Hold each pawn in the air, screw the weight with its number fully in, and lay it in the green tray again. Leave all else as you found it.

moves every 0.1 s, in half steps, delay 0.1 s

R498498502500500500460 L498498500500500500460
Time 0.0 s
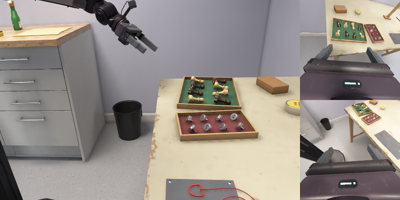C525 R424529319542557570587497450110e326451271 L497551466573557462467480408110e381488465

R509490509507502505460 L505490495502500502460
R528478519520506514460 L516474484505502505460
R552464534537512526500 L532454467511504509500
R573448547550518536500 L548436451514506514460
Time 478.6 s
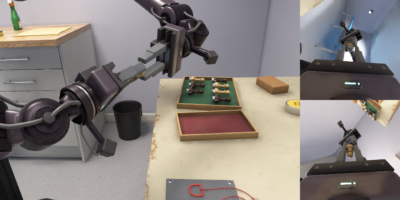C525 R492537369562491578453575546026e372541306 L493537370440513421517406471030e471488473

R498498502432514409500 L494496501570484591500
R496498502432514409500 L496496504570484589500
R496498500432516409500 L496498504570484591500
R498498498432516409500 L494496501570484591500
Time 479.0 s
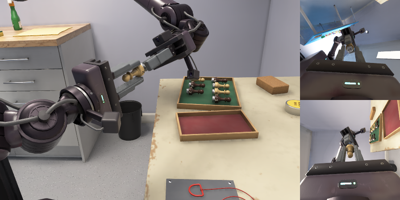C525 R492537369564488576521598498026e371536300 L493537370440513421571464440030e471488473

R498498500430514409500 L494496501568486591500
R496500500430516411500 L496498502568486591500
R496498500432516411500 L496498502570484591500
R496498502432514409500 L494496501570484589500
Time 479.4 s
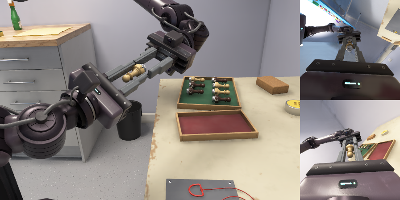C525 R492537369563485576572549451026e373530296 L493537370440513421573548452030e471488473

R498498502430514409500 L494496503568486589500
R498498500430516409500 L496498502568486591500
R498498500432514409500 L496498502570484591500
R496498502432514411500 L496496502568484589482
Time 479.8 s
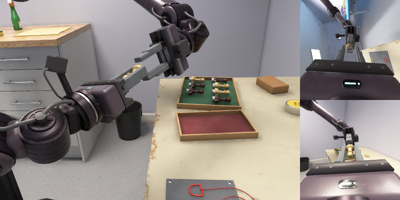C525 R492537369560483578570465438026e377523294 L493537370439513422522597499030e471488473

R496496502451510438500 L494496501547490562500
R496496500481504476500 L494498501519496526500
hold
hold
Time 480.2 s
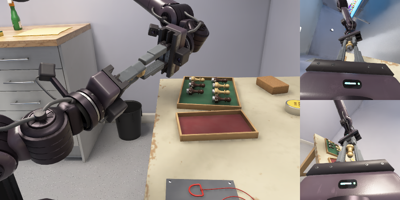C525 R492537369558484579547427451026e380518293 L493537370440513421485595527019e471488473

hold
hold
R498498500521496527500 L494498503479504471500
R498498500551490564500 L494498501451510434500
R496498500567488584500 L494498501435514416500
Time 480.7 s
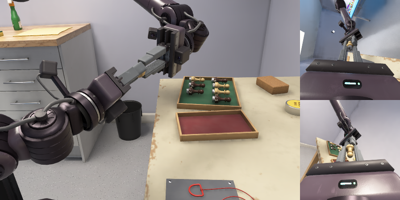C525 R492537369559483579559441444026e380519293 L493537370440513421501599515019e471488473

R496498500570486589500 L492498499432516409500
R498496500570486589500 L494498499430514407500
R498498502568486589500 L494498501430514409500
R498496502568486589500 L494498501432514409500
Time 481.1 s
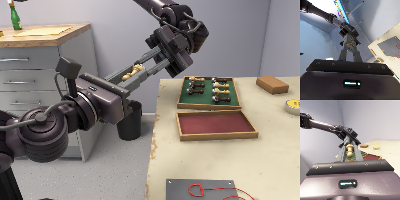C525 R492537369562484577578524442026e375527295 L493537370440512421561570464019e471488473

R496496502570486591500 L494498499432514408500
R496496502570486589500 L494498499432514408500
R498496502570486589500 L494498499432514408500
R498496502570486589500 L496498502432514409500
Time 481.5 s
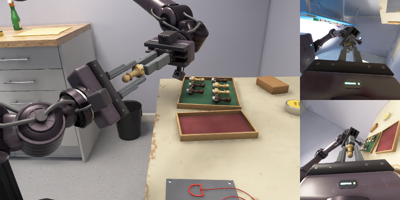C525 R492537369564487576541589481026e371533298 L493537370440513421578491438019e471488473

R498496502570486589500 L496498502430514409500
R498498502570484589500 L496498502432514409500
R496496502570484589500 L494498499432514408500
R496496502570484589500 L494498501432514408500
